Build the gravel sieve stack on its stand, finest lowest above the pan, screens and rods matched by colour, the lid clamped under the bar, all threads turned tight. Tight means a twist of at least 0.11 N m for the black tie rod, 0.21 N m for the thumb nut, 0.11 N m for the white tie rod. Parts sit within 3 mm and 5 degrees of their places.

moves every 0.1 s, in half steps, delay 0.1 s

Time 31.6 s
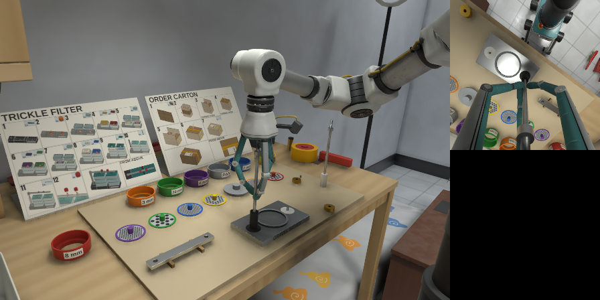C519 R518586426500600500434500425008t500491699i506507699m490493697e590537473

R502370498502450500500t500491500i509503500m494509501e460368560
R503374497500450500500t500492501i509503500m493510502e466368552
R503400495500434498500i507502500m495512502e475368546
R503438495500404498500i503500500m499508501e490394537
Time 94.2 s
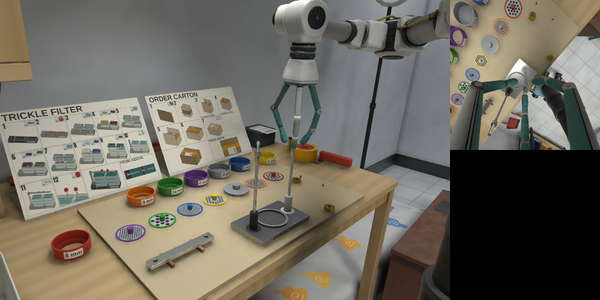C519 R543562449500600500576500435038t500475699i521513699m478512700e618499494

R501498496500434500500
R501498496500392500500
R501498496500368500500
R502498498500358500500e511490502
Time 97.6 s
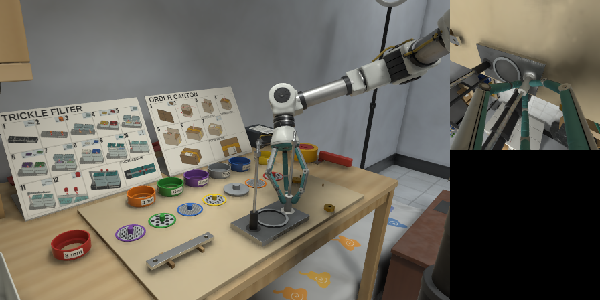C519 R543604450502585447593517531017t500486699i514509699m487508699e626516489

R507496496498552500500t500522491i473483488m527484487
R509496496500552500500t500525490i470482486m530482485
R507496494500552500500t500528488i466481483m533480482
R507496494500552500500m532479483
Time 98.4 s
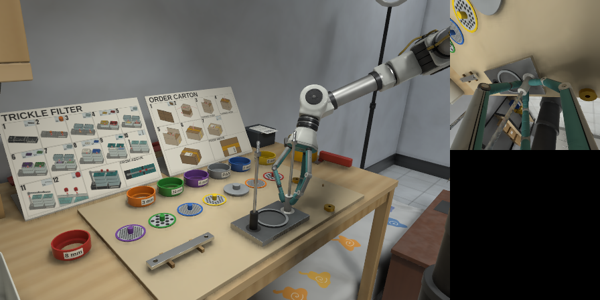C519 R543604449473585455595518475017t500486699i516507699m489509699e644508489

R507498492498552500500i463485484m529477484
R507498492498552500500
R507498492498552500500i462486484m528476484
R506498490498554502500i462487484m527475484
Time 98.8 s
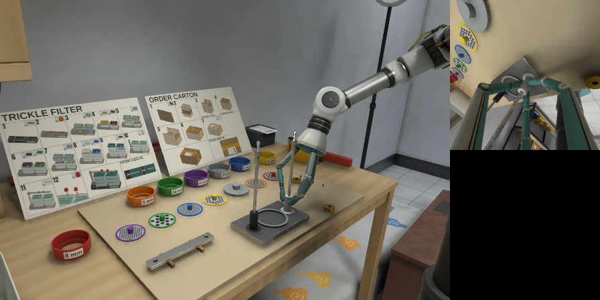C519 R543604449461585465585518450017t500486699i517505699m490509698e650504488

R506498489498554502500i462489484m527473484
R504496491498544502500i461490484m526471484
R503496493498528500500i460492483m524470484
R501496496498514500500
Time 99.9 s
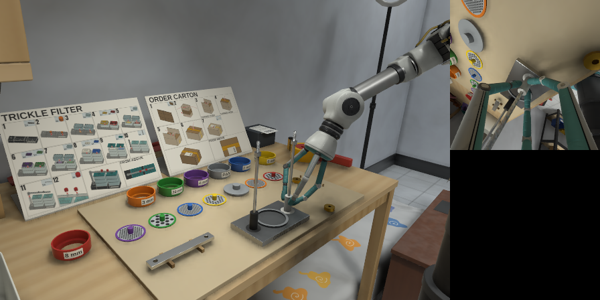C519 R544604450452585478566518427019t500485699i517503699m491512698e653500487

Rt500499500i502501500m498500500
Rt500498500i501502500m498500500
Rt500493500i504504500m494501501
Rt500491500i505507500m489501501
Ri504507500m491500501
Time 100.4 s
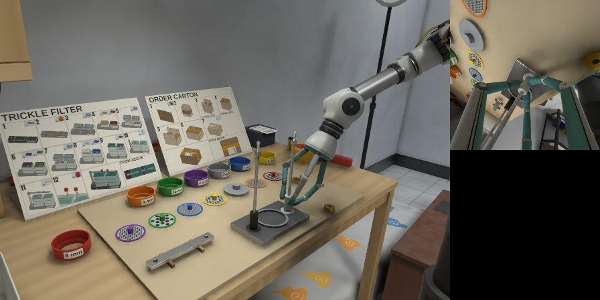C519 R544604450452585478565518426028t500480700i521506699m486514699e654500487

Ri500504500
R501496496i499502500
R501480496m499499500
R501458496
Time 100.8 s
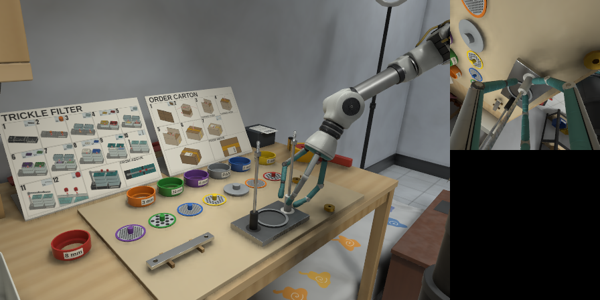C519 R544604450452585478565518426038t500475699i522512699m479513699e654500487

R501428496
R499404494502500498500
R496386491507500486500
R492376492512500473500
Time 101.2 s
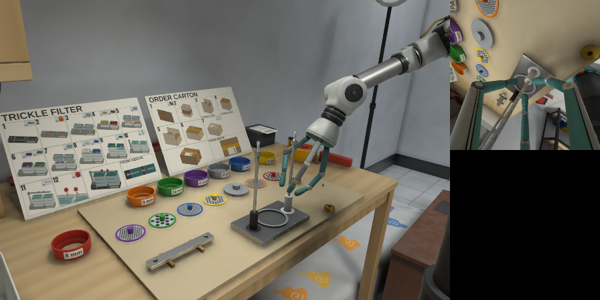C519 R544593450452585478565518426038t500475699i522512699m478512699e656496487

R490376490518500461500e443502521
R488382492521500455500
R489396494522500452500
R490410492522500452500
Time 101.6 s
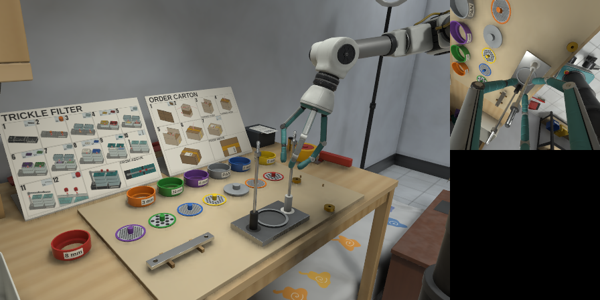C519 R543575449470594486568511428038t500475699i522512699m478512699e649495490

R490426492522500452500
R490438492521500456500
R492440493516500468500
R496436499510498481500
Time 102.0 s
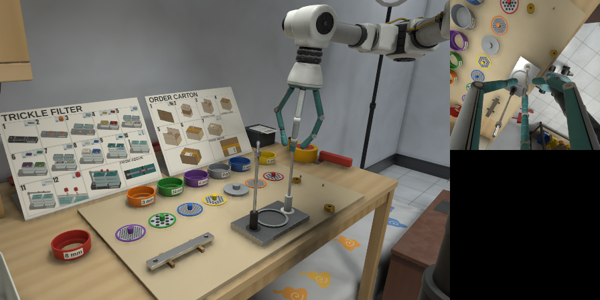C519 R543563449494600497570502428038t500475699i522512699m478512699e626500494

R489436515504492491500
R477448534502484498500t500497500i502502500m497502500
R456488561500472500500t500491500i507505500m492504500
R438528581500464500500t500487500i512507500m488507500
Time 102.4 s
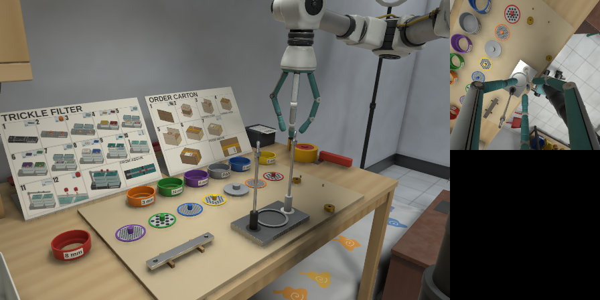C519 R541554452500600500573500432041t500473700i523513699m477513699e617499494

R430558593500458500500t500484500i514508500m486508500
R425572598502456500500t500483500i515508500m485509500
R426576600502454502500t500486500i513507500m487508500
R426576600502454502500m492505500
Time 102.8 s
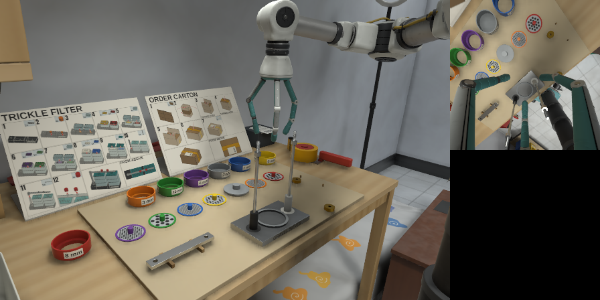C519 R530563467501600499587499450081t500452700i540523700m459523700e614501494

R426576600502454502500
R426576600502456502500
R426576600502456502500
R425576598501454504500
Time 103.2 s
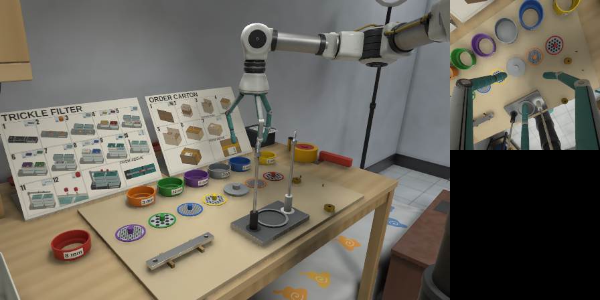C519 R518576484501600499596499473093t500447700i546526699m454527700e607504493

R426576600503454503500
R426576600503454503500
R425574598502454502500
R427570596502456502500
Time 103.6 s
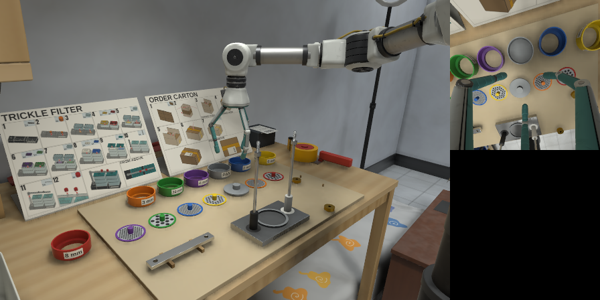C519 R505588501501600499600499498093t500447700i546526699m454527700e595508489

R438558581502464502500
R452544562502472502500
R473526535502482502500
hold
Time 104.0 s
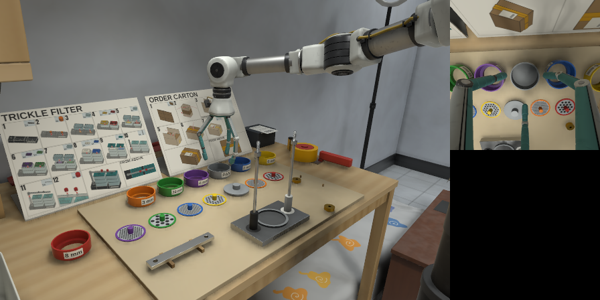C519 R496598514501600499598499518093t500447700i546526699m454527700e579510483

hold
hold
hold
R499510496
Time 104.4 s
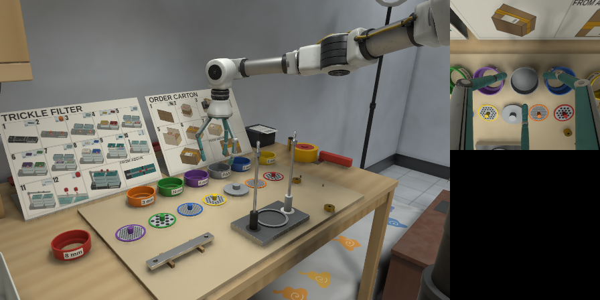C519 R495599515501600499598500521093t500447700i546526699m454527700e576510482

R501522496
R501540496
R501548496t500503500i497499500m502499500
R503550495t500505500i495498500m504498500
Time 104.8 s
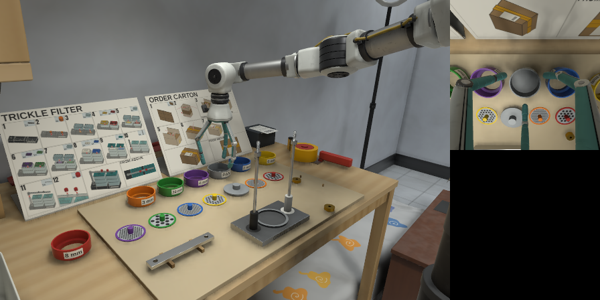C519 R495603515500600500598500521093t500447700i546526699m454527700e575511481

R501542496t500505500
R501524496t500505500i496497500m504497500
R502510498t500501500i499499500m501499500
Rt500509499i489493499m512493499
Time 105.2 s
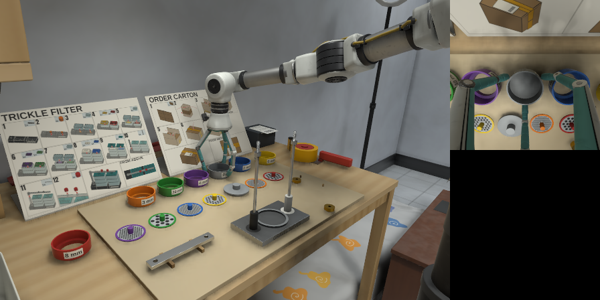C519 R495610515500600500598500521082t500453700i541524699m458524700e573514478

Rt500501500i498499500m502499500
Rt500505499i495497499m505497499
Rt500509499i489494498m511494498
hold
Rt500507499i491495499m509495499
R501484496t500504500i494497500m506496500
R501462496t500503500i496498500m504497500
R508442480t500501500i497499500m503498500
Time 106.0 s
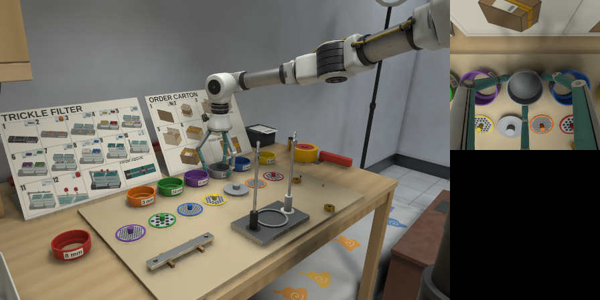C519 R495610515500600500598500521077t500456699i539522699m460523699e573514478

R520432451i498499500m502499500
R534442413
R547464385t500503500i496498500m505497500
R553484368t500505500i493496499m507496499
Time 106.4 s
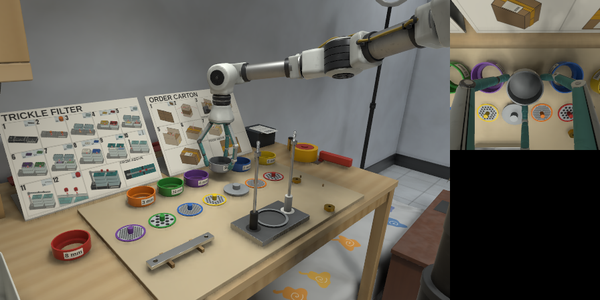C519 R497602509500600500598500521079t500455699i539523700m460523700e581512483

R555496359
R557500357i494497499m506497499
R559502356t500503499i496498499m504498499
R557502357t500502500i497499500m503498500
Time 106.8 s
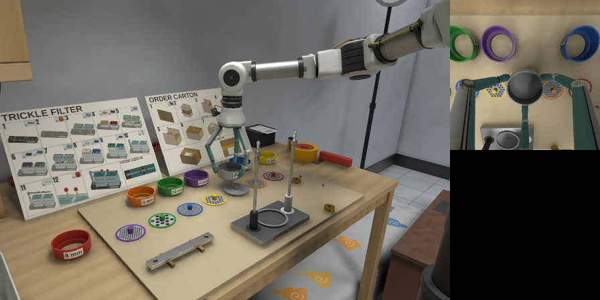C519 R505600488500600501598500521077t500455699i539522699m460523700e593513487

R557502357t500501500i498499500m502499500
R555502359i497498500m503498500
R557504359t500503499i495497499m505497499
R564504361t500504499i494496499m507496499
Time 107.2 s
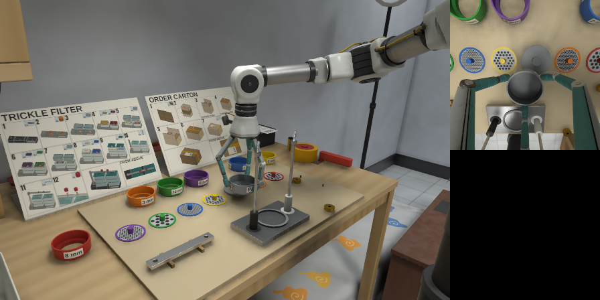C519 R514601466500600500598500521079t500455699i539523699m460523700e599516488

R572506370
R574508388t500504500i494497499
R565508412i495498499m505497499
R548508440t500503500i495498500m505498500
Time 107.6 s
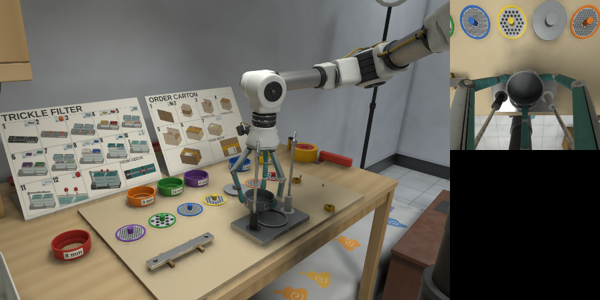C519 R524602445500600500598500521078t500455699i539522699m460523699e602519487

R528504467i496498500m504498500
Rt500502500i496498500
hold
hold
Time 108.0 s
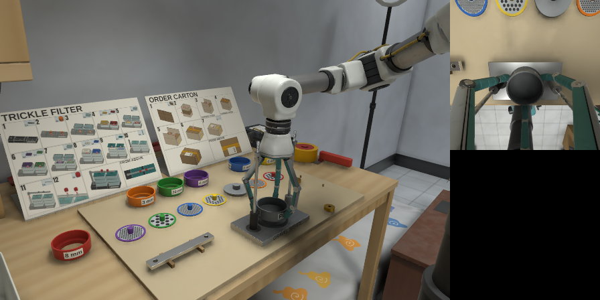C519 R530604438500600500598500521078t500455699i539523699m460523700e604521486

Rt500503500
R500500498i495498499m506497499
R500508498
R500518498i496498500m504498500
R500518498t500501500i499499500m501499500
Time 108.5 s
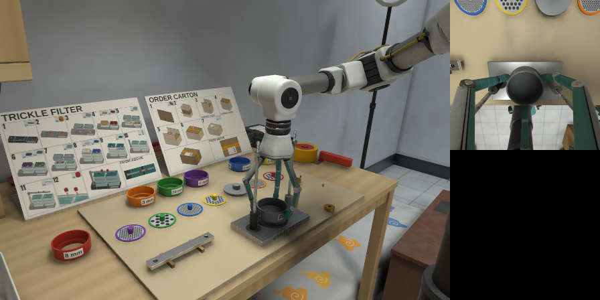C519 R530604438500600500598500521078t500455699i539523699m460523699e604521486

Rt500499500i501500500m499500500
Rt500498500i501501500m499501500
Rt500498500i502501500m498501500
Rt500497500i502502500m498502500
Rt500494500i505503500m495503500
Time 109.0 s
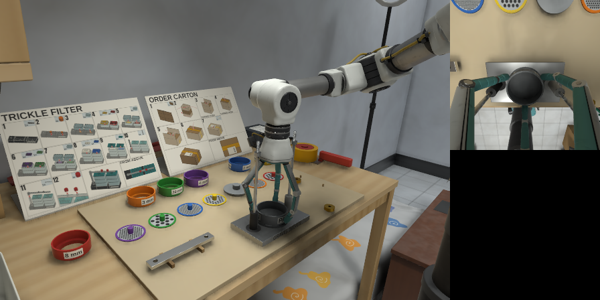C519 R530606438500600500598500521082t500453699i541523699m458524700e604522486

Rt500495500m497502500
hold
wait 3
R502474498
R498452502t500499500i501501500m499500500
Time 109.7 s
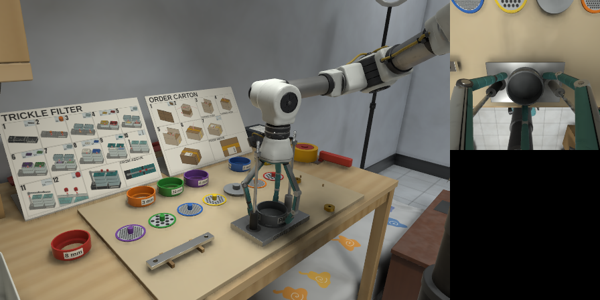C519 R530606438500600500598500521092t500448699i545526699m455526700e604522486

R478438523e495466515
R455438549
R438456581i501500500
R433474607
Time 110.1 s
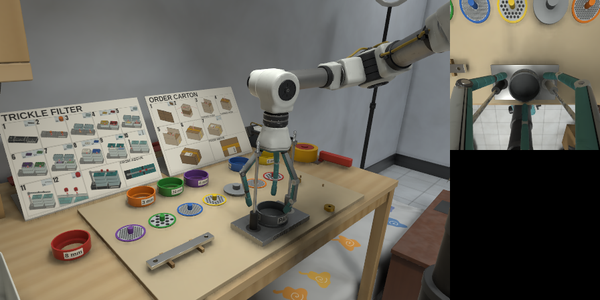C519 R528599441500600500598500521093t500447699i546527699m454526700e603518487

R448490626
R464498637
R478500644
R487504646
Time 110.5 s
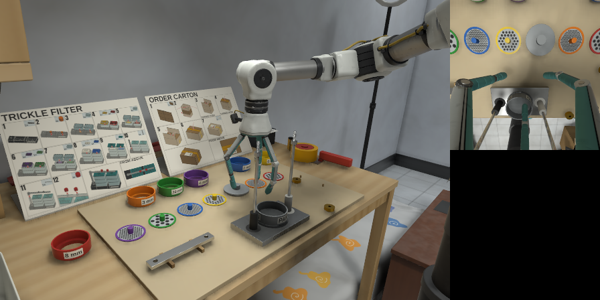C519 R519596460501600499598499521093t500447699i546527699m454526700e602514489

R489504648
R489504648
R489502646
R491504645502500502500
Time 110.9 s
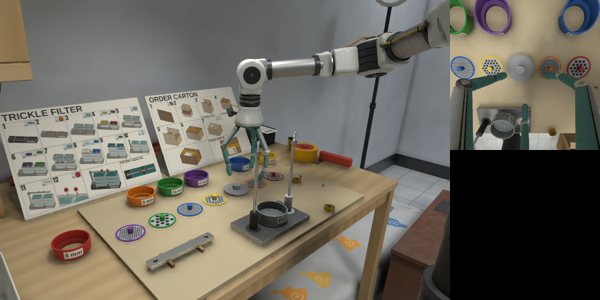C519 R516597484501600499598499521093t500447699i546527699m454526700e604511490

R491504645
R491504645
R491504645
R491502639
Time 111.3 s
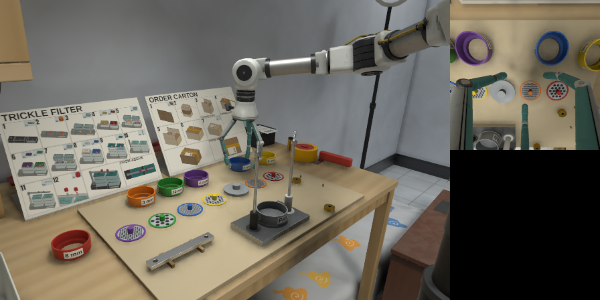C519 R515598508501600499598500521093t500447699i546527699m454526700e601510490

R493502616
R495500589
R499500553
hold
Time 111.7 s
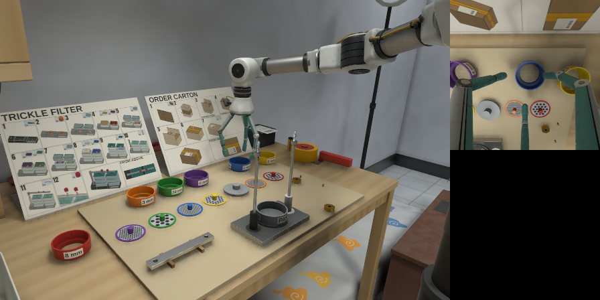C519 R513599528500600499598500521093t500447699i546527699m454526700e591509488

hold
hold
hold
R501508496
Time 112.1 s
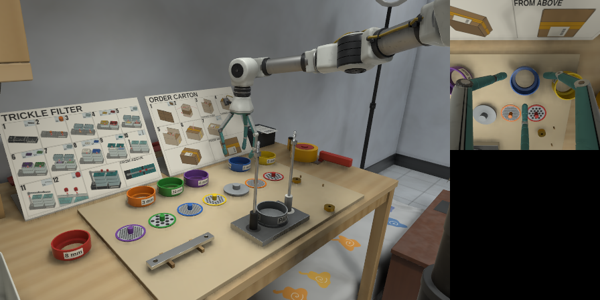C519 R513599532500600500598500521093t500447699i546527699m454526700e590509488

R501522496
R501540496
R501550496t500503500i497499500m503499500
R501548496t500505500i496497500m504498500
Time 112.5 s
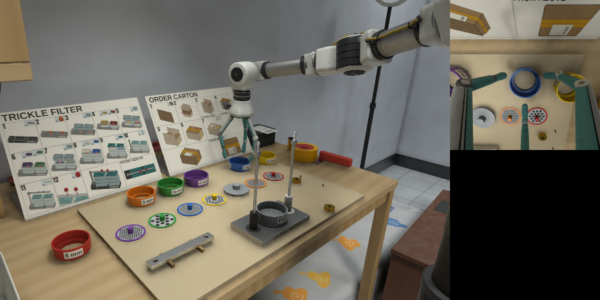C519 R513604532500600500598500521093t500447699i546527699m454526700e589510487

R501540496t500505500i496497500m504498500
R501524496t500505500i496497500m504497500
Rt500504500i495498500m505497500
Rt500515498i482490497m518489497
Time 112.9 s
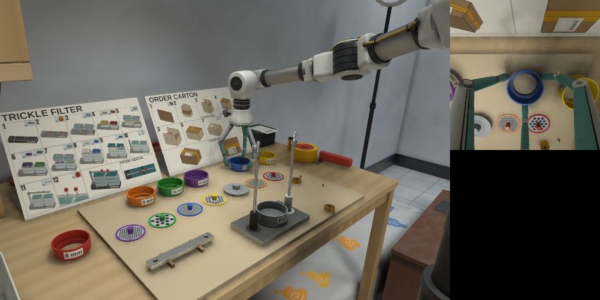C519 R513610532500600500598500521082t500453699i541523699m459524700e586513485

Rt500517497i479488496m522488496
Rt500513498i483491497m517490497
Rt500507499i489494498m512493498
Rt500503500i494496499m507496499
Rt500501500i496498500m505497500
R502484498t500501500i497499500m503498500
R501462496t500501500i498500500m502499500
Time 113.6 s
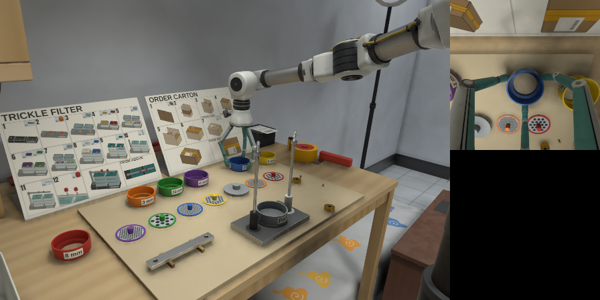C519 R513610532500600500598500521078t500455699i540522699m461523699e586513485

R502442479i496499500m503498500
R505428448t500503500i494497500m506497499
R511436410t500505500i493496499m507496499
R514454378m508496499
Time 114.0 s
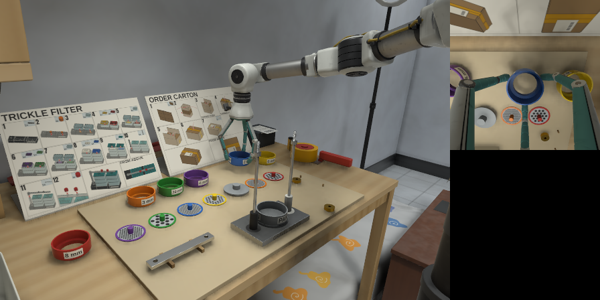C519 R513602528500600500598500521078t500455699i539522699m460523699e590511487

R516474357i494497499m507497499
R514484349t500503500i495498500m505498500
R516488347t500502500i497499500m504498500
R516490347t500501500m502498500
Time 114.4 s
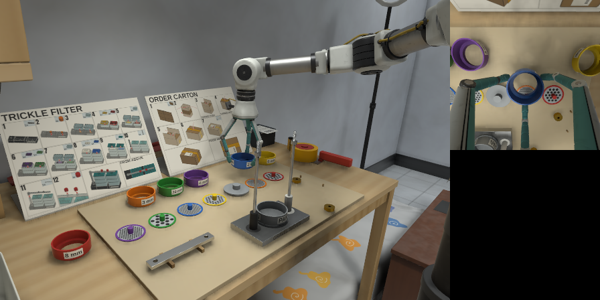C519 R515598506500600501598500521078t500455699i540523699m461523700e601510490

R516490347i498499500
R516490347i497499500m503498500
R516490347t500503499i495498499m505498499
R514490348t500504499i494497499m506497499
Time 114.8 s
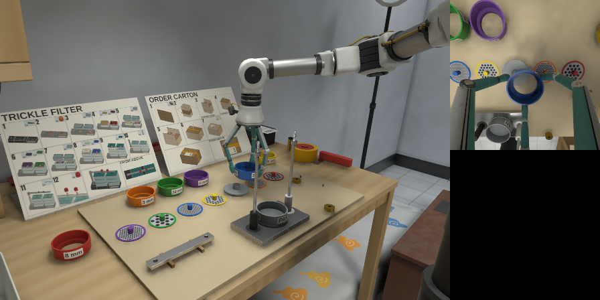C519 R517597482500600501598500521079t500455699i540523700m460523700e605511490

R514490349m507497499
R518492349t500503500m506497499
R529494352t500502500i496498499m505498499
R548498363i496498500m504498500
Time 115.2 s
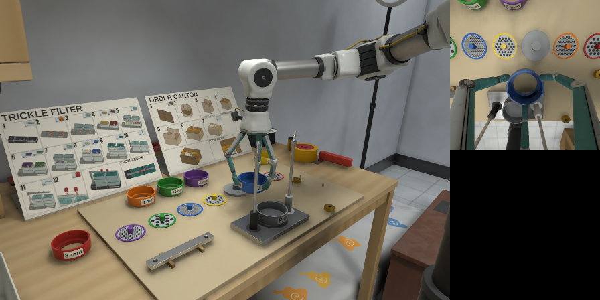C519 R520596458500600500598500521078t500455699i539522699m461523699e603514489

R558502383
R558506410t500503500i495498500m505497500
R546508439m506497499
hold
